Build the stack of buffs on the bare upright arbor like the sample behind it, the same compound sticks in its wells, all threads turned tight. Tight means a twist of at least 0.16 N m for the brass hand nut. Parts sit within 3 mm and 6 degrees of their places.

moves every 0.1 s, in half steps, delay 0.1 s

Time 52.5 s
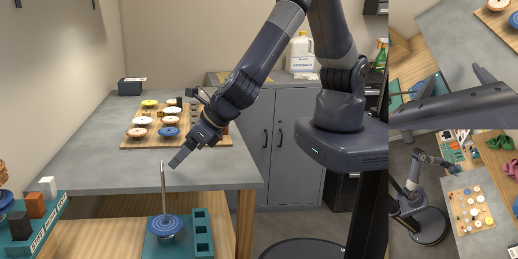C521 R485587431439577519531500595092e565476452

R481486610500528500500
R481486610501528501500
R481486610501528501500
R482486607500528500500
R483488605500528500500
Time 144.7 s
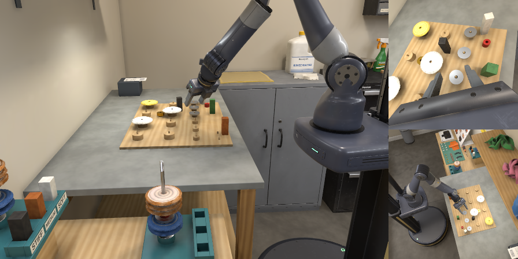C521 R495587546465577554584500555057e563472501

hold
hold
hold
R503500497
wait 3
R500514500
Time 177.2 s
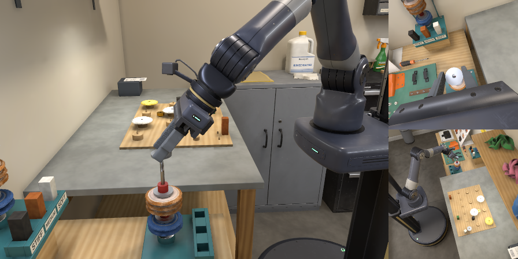C521 R479568388436577494491500600041e569479443

R503516503
R503516503
hold
R501502501
hold
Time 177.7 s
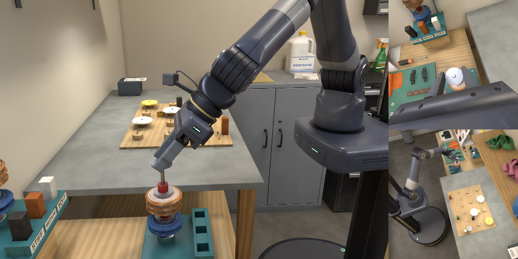C521 R479573387436577494491500600041e567481441

hold
hold
hold
R501496504
hold
R501496504
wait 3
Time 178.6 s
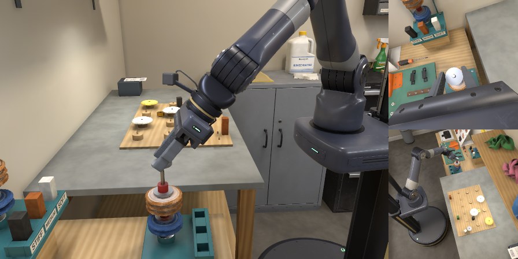C521 R479572388436577494491500600041e567480442

R501516501
R501534501
R501542501
R501538501
R501528501
R503520503500500500513
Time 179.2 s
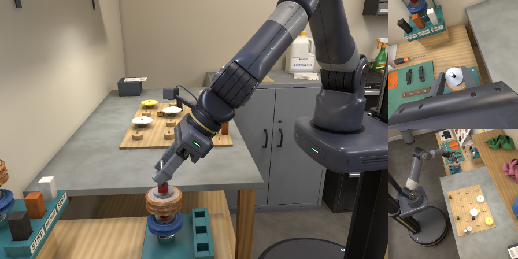C521 R479581387436577494492500600041e565485439

R503510503
hold
hold
hold
hold
R514482503500500500538
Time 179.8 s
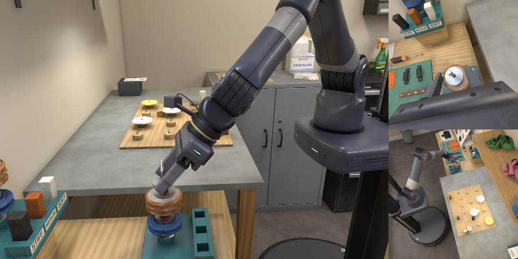C521 R479584388436577494491500600054e564485438

R528464507
R540448520
R544446539500504500500
R531458566500510500500
R515478590500518500500
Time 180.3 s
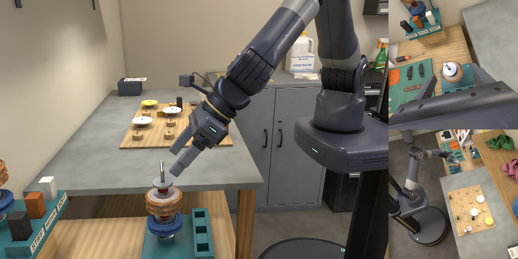C521 R488572395436577496495500600092e573475446

R501492605500524500500
R494498609500528500500
R490504610500528500500
R488506611501530499500
R488506611501530499500
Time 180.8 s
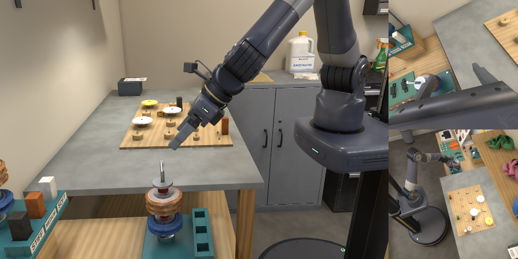C521 R486572424437577512519500598092e573470456

R491504609500530500500
R490504610500528500500
R490506610501528501500
R490506610501530501500
R491504609500530500500
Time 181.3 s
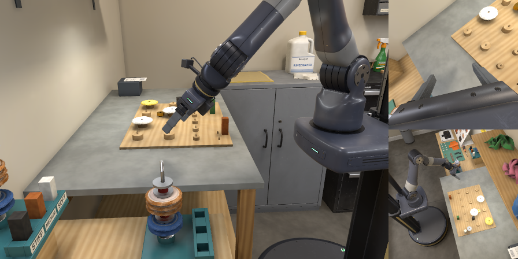C521 R483574450442577527542500591092e571469462

R493504610500530500500
R491506609500528500500
R490506607500528500500
R491504609500530500500
R493504607501530499500
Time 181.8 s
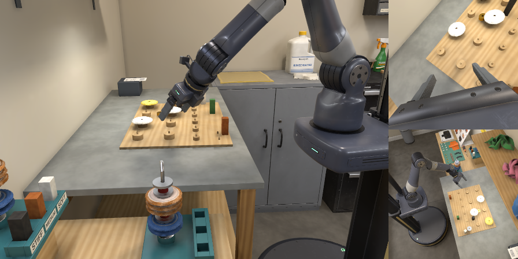C521 R480576480451577541565501576092e566469471

R493506607503528500500
R492506606501528501500
R493506607500530500500
R493504607500530500500
R493504607501528501500
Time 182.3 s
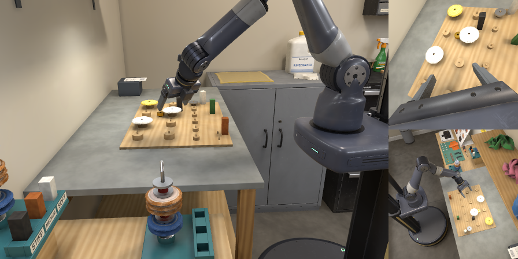C521 R477578512466577554585500553092e558473483

R493504604501528501500
R493506602500528500500
R495508597500526500500
R493510593500520500500
R492512583501512501500
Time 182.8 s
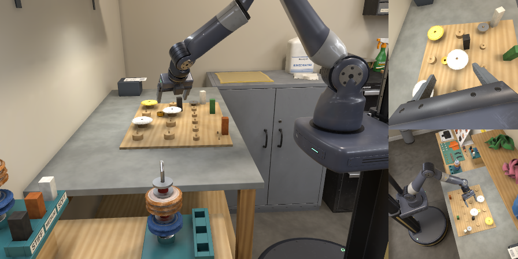C521 R475580539480577560595500531092e551480495

R493516569501506501500
R497518547
R499518528
R501508513
R501502504
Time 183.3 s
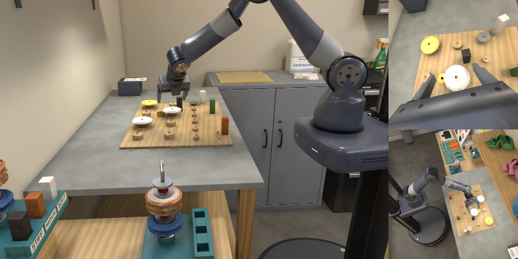C521 R473584550482577561596500529092e548484500

hold
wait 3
R502498496
hold
R503500497
R503500500
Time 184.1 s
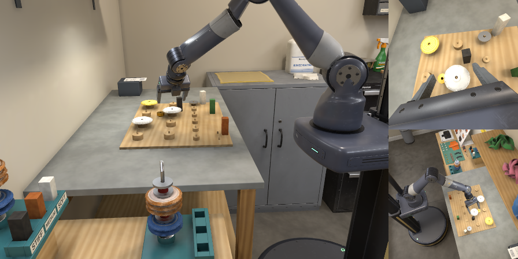C521 R473585550481577561596500529092e548484500

hold
R501500501
R503514500
R501528499
R501532499
R501530499
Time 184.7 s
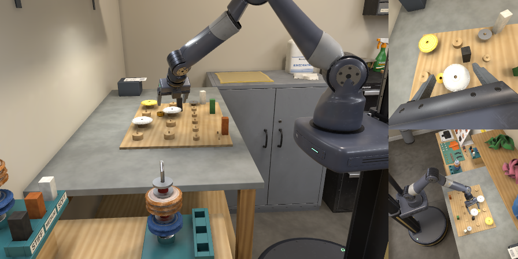C521 R473589550481577561596500529092e546487501

R501524499
R501518499
hold
R503502500
hold
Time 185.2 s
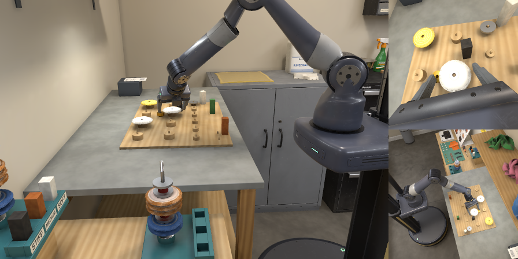C521 R473594550481577561596500529092e544489501

R503498500500502500460
R503498500500500500460
R501498501500500500460
R501498501500500500460
R503498500500500500490
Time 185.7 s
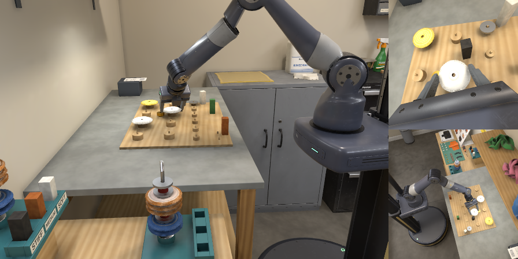C521 R473594550482577562596500528073e544489501

R501498499500500500490
R501498499500500500490
hold
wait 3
R501482501
R501466499
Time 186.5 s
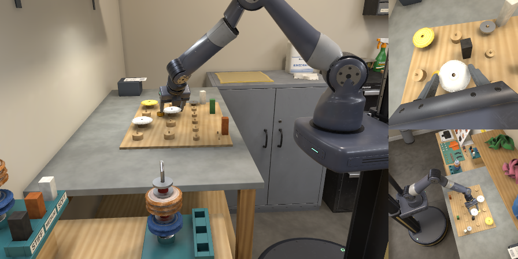C521 R473593550482577562596500528073e544488501

R503448489
R504442472500498500500
R505444444500490500500
R503452415500480500500
R504462401500474500500
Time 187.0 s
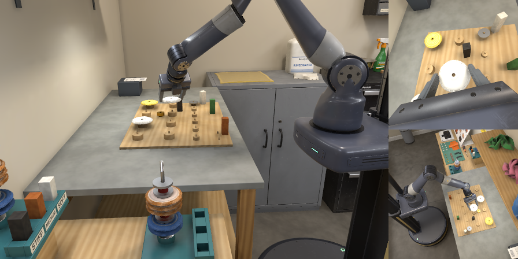C521 R474579538477577560593500536073e552479494

R504472395500472500500
R503480394500472500500
R501486392500470500500
R503488394499470499500
R504488393499472499500
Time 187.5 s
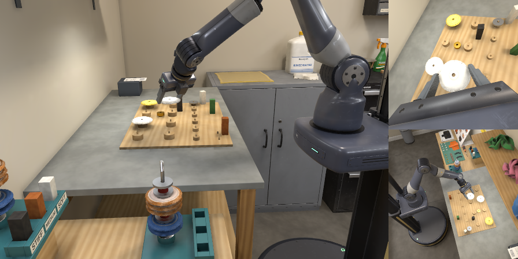C521 R474574509462576552580500559073e560472483

R504490393499472501500
R503490391499470501500
R504490393499470499500
R504488393500470500500
R504490393500470500500
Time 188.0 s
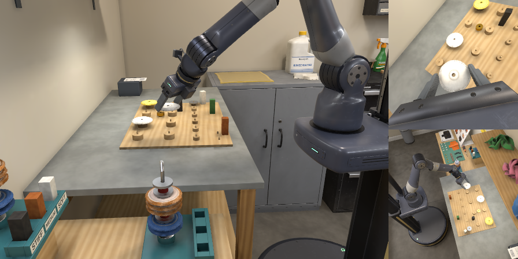C521 R475571479449576540561500579073e566469473

R504490393500470500500
R503488391497470500500
R504488393497470500500
R506488391500470500500
R506488391500472500500
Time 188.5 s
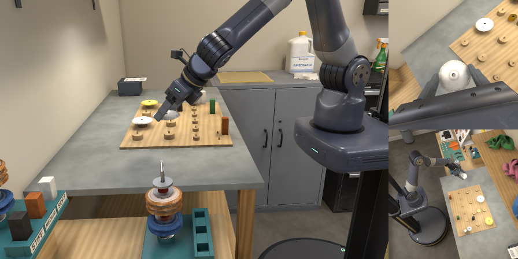C521 R477568450440577524537500593073e570468465

R504488393500472500500
R504488393500470500500
R506490391497470500500
R506490391497470500500
R506490394500470500500
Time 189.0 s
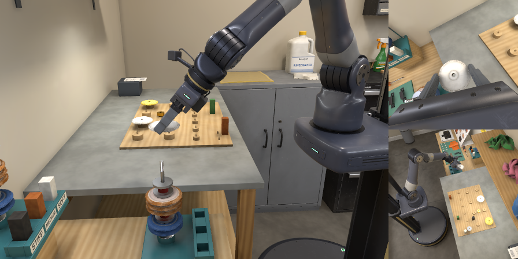C521 R478566420436577507511500599073e571470456

R506490397500472500500
R507492404499478501500
R506494413499482501500
R506500424500488500500
R504506436
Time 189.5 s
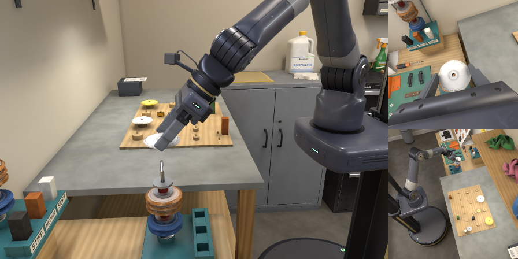C521 R480565394436577495492499600073e571475447

R503512456
R502516476
R502516493
R503518500
R503518503
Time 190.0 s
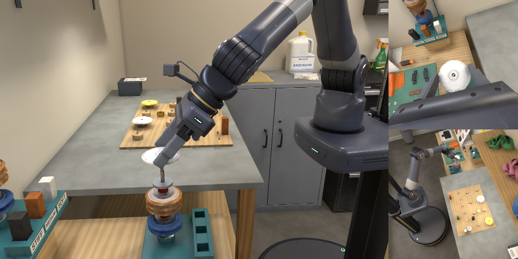C521 R480569387436577495492500600073e569479442

R501516501
hold
R501502501
hold
hold
R501514501
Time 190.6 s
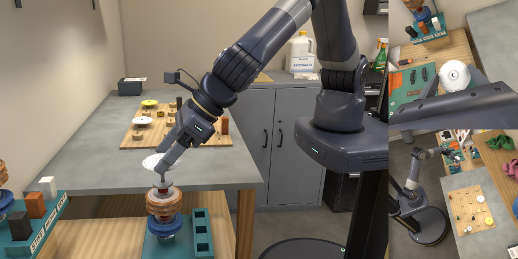C521 R480572387436577495492499600073e568480441

R501530501
R500538500
R500534500497498500500
R500526500
R500518500500500500515
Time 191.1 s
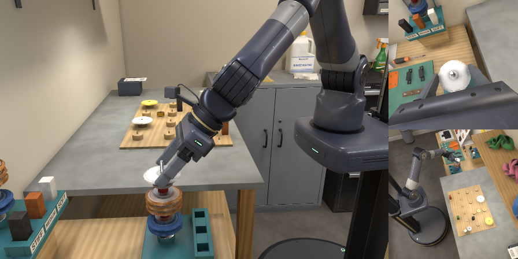C521 R480580387436577494491500600073e565483439

R501510499
hold
R501498504
hold
hold
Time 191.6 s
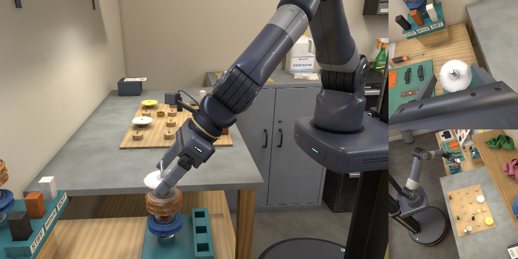C521 R480582387436577495491500600088e565484438

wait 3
R501496504
hold
R501498504
hold
hold
R514482503500500500504
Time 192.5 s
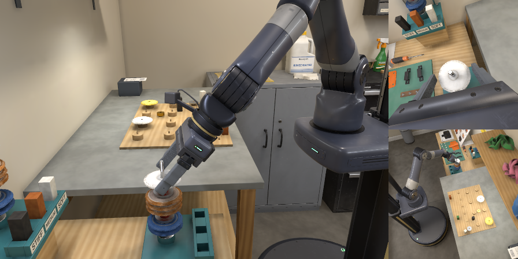C521 R480582388436577495491500600088e565484439

R528464507
R537450520
R537448540500502500500
R517460566500508500500
R496478588500514500500
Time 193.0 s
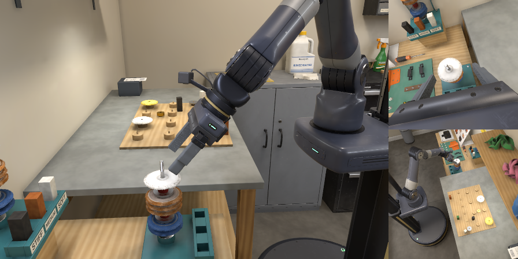C521 R487571396436577496494500600092e573474446

R480494600500518500500
R473502604500520500500
R469506602500522500500
R468506603500522500500
R468508603500522500500
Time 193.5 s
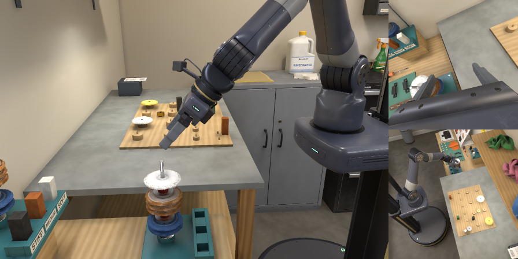C521 R479571422436577508512500599092e570471456

R469508602500522500500
R469508602500522500500
R469506602500520500500
R469506602500520500500
R469508602501522501500
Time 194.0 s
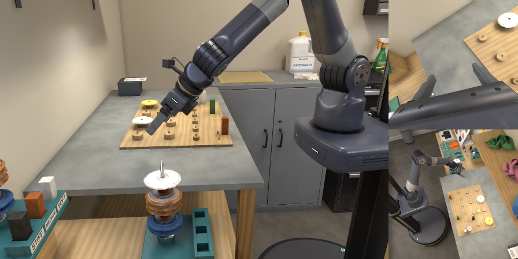C521 R470574450439577520531500595092e564472464

R469508602501522501500
R468508601500520500500
R469506602500520500500
R470508601500522500500
R469508602501522501500
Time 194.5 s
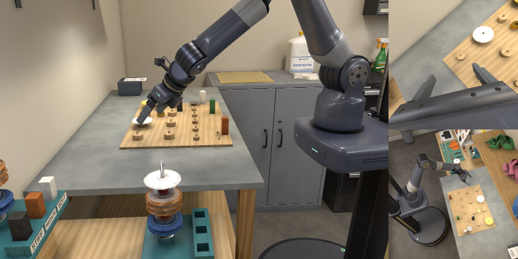C521 R461576477444577531549500587092e557475473

R469506602501520501500
R470506601500520500500
R472508597500520500500
R472510594501520501500
R474512587501516501500
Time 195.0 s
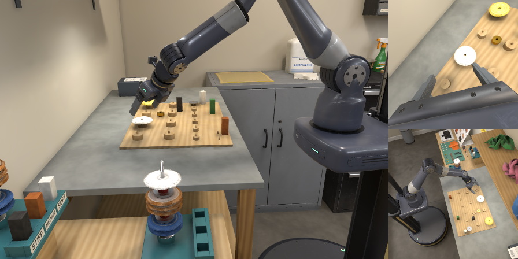C521 R453579501451577540563500577092e550480481

R477514578500510500500
R480516567500506500500
R487518545
R493518525
R497510511
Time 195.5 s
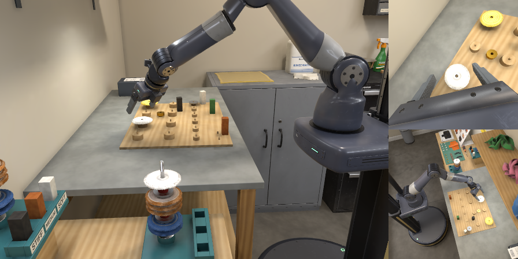C521 R447584518454577544569500573092e543488489

hold
R503498500
hold
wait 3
R503500497
hold
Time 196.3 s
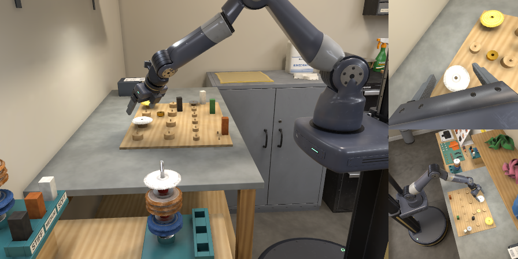C521 R447585519453577544569500573092e543488490

hold
hold
R503514500
R503528500
R503532500
R503528500
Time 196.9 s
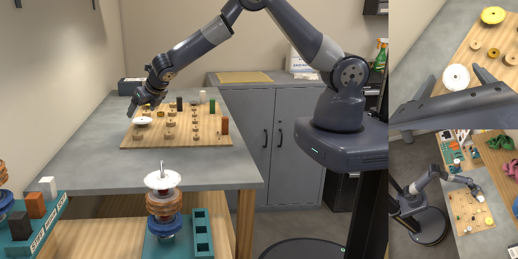C521 R447589518453577544569500573092e541490490

R503524500
R500518500
hold
hold
R503498500
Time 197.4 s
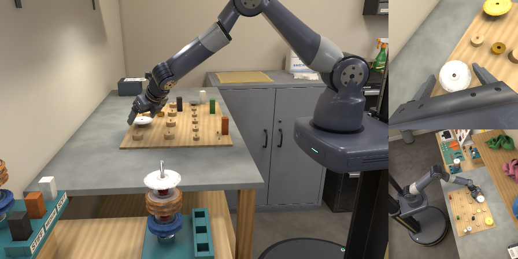C521 R447594518453577544569500573092e539493490

R503498500500500500460
R503498500500500500460
R503498500500500500460
R503498500500500500460
R501498501500500500460
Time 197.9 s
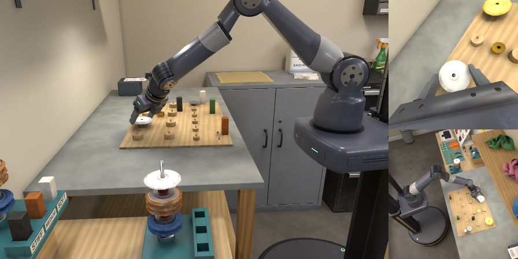C521 R447594518453577544569500573073e539493490

R501498501500500500490
R501498501500500500490
R503498500500500500490
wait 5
R501484501
R503466500
R505448490
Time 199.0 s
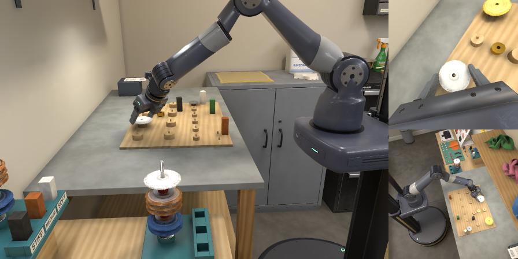C521 R447592518454577544569500573073e540491490

R509442475500498500500
R515442445500492500500
R519448420500486500500
R524460405500480500500
R527472402500478500500
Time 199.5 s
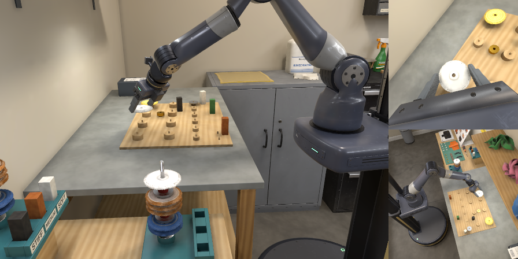C521 R450578505450577541563500577073e549481483

R527478399500478500500
R525482398500480500500
R525486398499480501500
R525486398497478500500
R525486398499478499500
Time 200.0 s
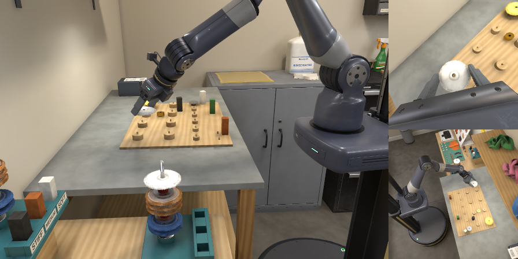C521 R457573477443576530546500589073e557475473

R525488398500478500500
R527488396500478500500
R528486398500478500500
R527486399500478500500
R525486398499478499500
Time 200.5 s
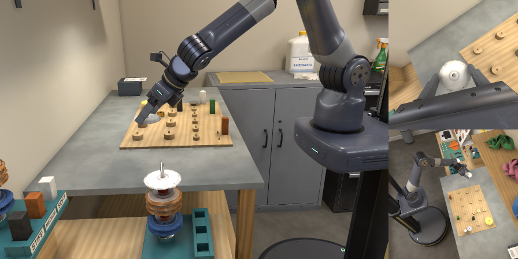C521 R464569449438576518528499596073e564473464

R527486396497478500500
R527488399499480501500
R525488398500478500500
R525486398500478500500
R527486399500478500500
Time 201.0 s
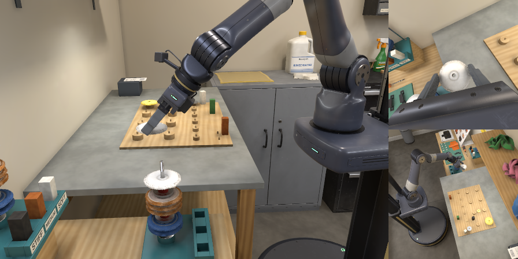C521 R471566421436577505508500600073e568473455

R525488403500480500500
R525492409499484499500
R523496416497486500500
R520500427499490501500
R517504441
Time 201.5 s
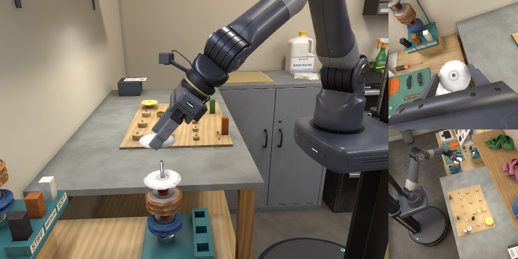C521 R478565395436577495492500600073e570476447

R511510462
R506514480
R503516494
R503518500
R501518501
